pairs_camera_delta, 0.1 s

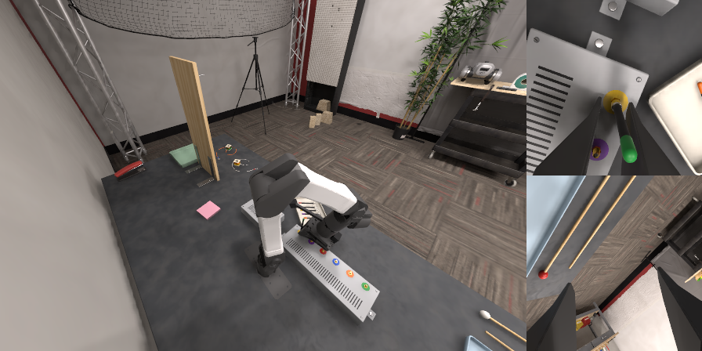R 600 390 281, 59 22 78, -15 -91 38, 75. L 145 205 680, -26 60 75, 61 -50 61, 24. Camera 656, 0 -77 -64

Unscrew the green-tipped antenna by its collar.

R: rotation rx=+0.0 ry=+0.1 rz=+0.1 | L: position x=-1 y=+2 z=+1 rotation rx=-0.3 ry=+17.1 rz=+14.1
